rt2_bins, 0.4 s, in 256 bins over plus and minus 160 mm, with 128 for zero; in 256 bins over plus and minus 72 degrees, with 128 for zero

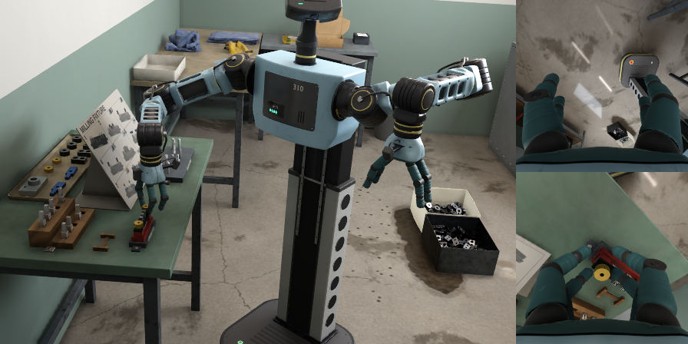R 470 -211 72, 0 -1 -100, 24 97 -1, 27, tips 19 -22 131, 19 22 131, -19 22 131, -19 -22 131. L 329 473 318, 0 0 -100, 0 -100 0, 112, tips 19 66 131, 19 -66 131, -19 -66 131, -19 66 131. Base. Camera 1428 949 867, -71 -57 -41, -64 76 5

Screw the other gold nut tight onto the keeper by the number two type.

0 128 121 128 128 128 172 190 128 128 128 128 128 128 128 128 128 128 128 128 128 128 128 128 128 128 0 128 128 128 128 128 128 128 128 128 128 128 128 128 128 128
